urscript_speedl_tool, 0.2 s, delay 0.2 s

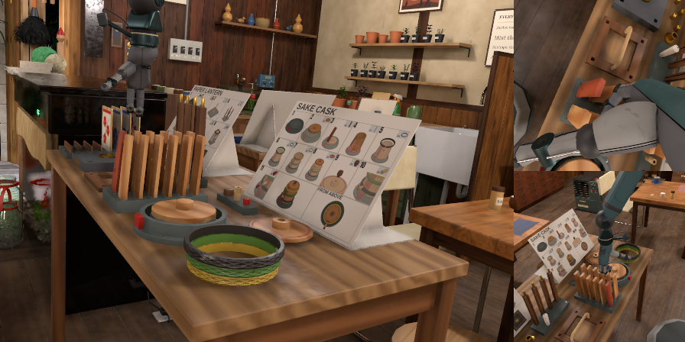R -259 94 1006, 12 80 -59, -16 60 78, 67, tips 70 -11 111, 23 70 99, 5 72 105. Base. Camera 323, 2 20 98, 100 -9 0

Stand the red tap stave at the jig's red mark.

speedl(in_tool([-0.008, 0.030, -0.025, 0.00, -0.78, -1.03]), a=5)
rq_move(70)
set_thumb([-0.063, -0.001, 0.015])
set_index([0.000, 0.000, 0.000])
set_middle([0.000, 0.000, 0.000])
set_base([0.000, 0.000, 0.00])
